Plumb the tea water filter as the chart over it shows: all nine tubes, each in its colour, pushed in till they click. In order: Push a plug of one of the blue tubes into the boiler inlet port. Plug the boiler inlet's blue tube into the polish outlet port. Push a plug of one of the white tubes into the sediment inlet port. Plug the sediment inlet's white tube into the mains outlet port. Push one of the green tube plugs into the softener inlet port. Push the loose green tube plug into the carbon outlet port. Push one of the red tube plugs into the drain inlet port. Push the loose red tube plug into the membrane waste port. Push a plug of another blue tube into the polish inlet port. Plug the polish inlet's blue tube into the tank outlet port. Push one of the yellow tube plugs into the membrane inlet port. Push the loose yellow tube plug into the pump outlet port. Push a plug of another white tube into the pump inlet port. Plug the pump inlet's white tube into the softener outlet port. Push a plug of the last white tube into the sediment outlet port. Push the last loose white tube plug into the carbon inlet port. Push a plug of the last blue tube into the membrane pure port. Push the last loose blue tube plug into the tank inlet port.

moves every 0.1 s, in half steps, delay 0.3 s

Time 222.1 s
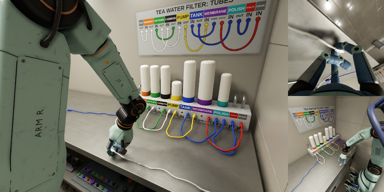C521 R462604369461591512413459528019t500529602i512501644m489500643e461481310

Ri510505498m490505498
Ri509506501m490507501
Ri501504503m498505503
Ri497503504m502504504
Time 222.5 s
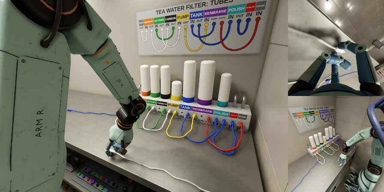C521 R462604369461591512413459528028t500529602i519505642m482504642e461481310

Rm504501503
Rm504500502
Ri498500501
hold
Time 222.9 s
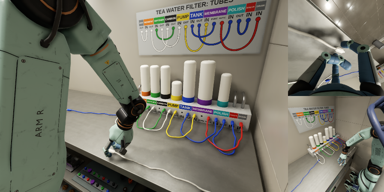C521 R462604369461591512413459528035t500529602i521510646m479510645e461481310

hold
R509498496
R517498493
R512498493
R505500496
